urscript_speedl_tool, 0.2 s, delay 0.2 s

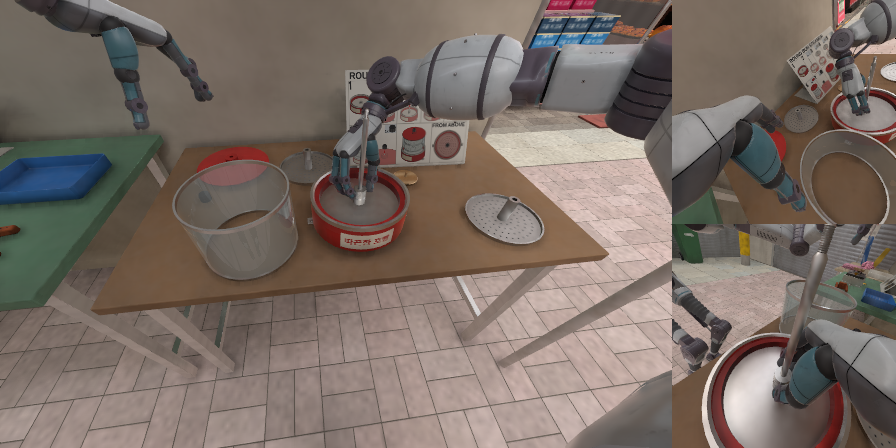R 60 389 494, 15 93 -33, -90 -1 -43, 33, tips 22 31 154, 33 85 155, 9 85 155. L -299 176 473, 16 98 -8, -39 -1 -92, 119, tips 21 14 152, 30 -130 154, 6 -130 154. Base. Camera 491, 0 73 69, 100 0 0

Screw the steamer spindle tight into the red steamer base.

speedl(in_tool([-0.002, -0.002, -0.002, -0.02, 0.00, 0.05]), a=5) # right
rq_move(233) # right
set_thumb([0.000, -0.001, -0.002]) # right
set_index([0.000, -0.015, 0.000]) # right
set_middle([0.000, -0.012, 0.000]) # right
speedl(in_tool([0.000, 0.000, 0.000, 0.00, 0.00, 0.00]), a=5) # left
rq_move(0) # left
set_thumb([0.000, 0.000, 0.000]) # left
set_index([0.000, 0.000, 0.000]) # left
set_middle([0.000, 0.000, 0.000]) # left
set_base([0.000, 0.000, 0.00])
